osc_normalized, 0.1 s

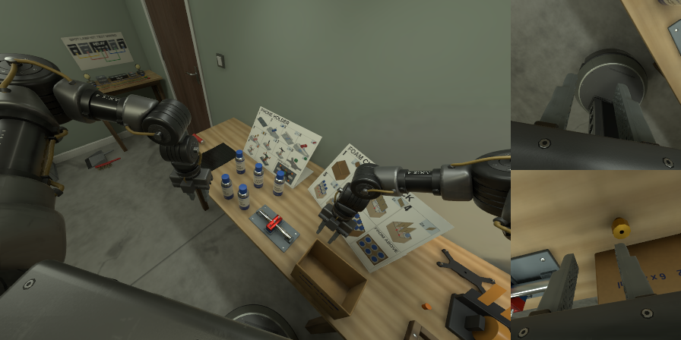R 469 -171 79, -22 16 -96, -56 -83 -1, 40. L 420 289 242, 0 0 -100, 14 -99 0, 39. Base. Camera 129 19 727, 68 17 -71, 24 -97 0

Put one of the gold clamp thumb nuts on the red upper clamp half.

[-0.043, -0.036, -0.056, 0.004, 0.012, 0.084, 0.27, 0.000, 0.000, 0.000, 0.000, 0.000, 0.000, 0.29, 0.000, 0.000, 0.000]
